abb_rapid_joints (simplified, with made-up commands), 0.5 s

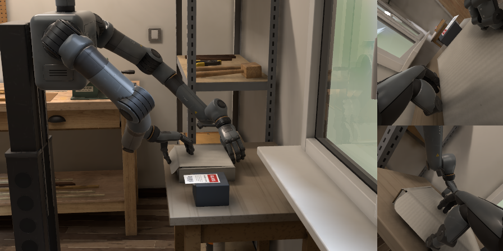R joints 50 21 -110 93 -23 -72 118, 430 106 59, 38 12 -92, 87 29 40, 70, tips 19 0 123, 27 86 125, 6 87 125, -16 87 121. L joints 51 38 -90 49 -13 30 55, 642 121 37, 28 -12 -95, -20 96 -18, 27, tips 18 -25 124, 25 -68 125, 6 -69 125, -15 -69 121. Torso joints 809. Base. Camera 445 -1736 699, 1 96 -27, 100 -1 0
T_ROB_R: MoveAbsJ [50.3,21.0,-110.4,92.5,-23.4,-71.7,117.9], v10, fine, tool0;
T_ROB_R: g_MoveTo 70.3;
T_ROB_R: Set_thumb [19.5,-0.4,123.4];
T_ROB_R: Set_index [27.2,86.2,124.8];
T_ROB_R: Set_middle [5.6,86.6,124.6];
T_ROB_R: Set_ring [-16.2,87.1,121.1];
T_ROB_L: MoveAbsJ [50.9,37.8,-89.9,48.5,-12.9,29.9,54.7], v10, fine, tool0;
T_ROB_L: g_MoveTo 26.9;
T_ROB_L: Set_thumb [17.8,-25.1,123.6];
T_ROB_L: Set_index [25.5,-68.3,125.0];
T_ROB_L: Set_middle [5.6,-68.8,124.9];
T_ROB_L: Set_ring [-14.5,-68.7,121.1];
Set_torso [809.2];
Set_base [0.0,0.0,0.0];

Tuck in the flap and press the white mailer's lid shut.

T_ROB_R: MoveAbsJ [52.4,21.8,-108.2,93.9,-17.3,-69.4,114.2], v30, fine, tool0;
T_ROB_R: g_MoveTo 32.4;
T_ROB_R: Set_thumb [18.6,29.5,122.4];
T_ROB_R: Set_index [26.0,71.9,123.8];
T_ROB_R: Set_middle [5.6,78.8,124.1];
T_ROB_R: Set_ring [-16.2,87.4,121.1];
T_ROB_L: MoveAbsJ [50.6,37.7,-89.7,48.7,-12.8,29.5,54.6], v10, fine, tool0;
T_ROB_L: g_MoveTo 26.0;
T_ROB_L: Set_thumb [19.4,-26.1,123.6];
T_ROB_L: Set_index [25.4,-67.9,125.1];
T_ROB_L: Set_ring [-14.7,-68.8,121.1];
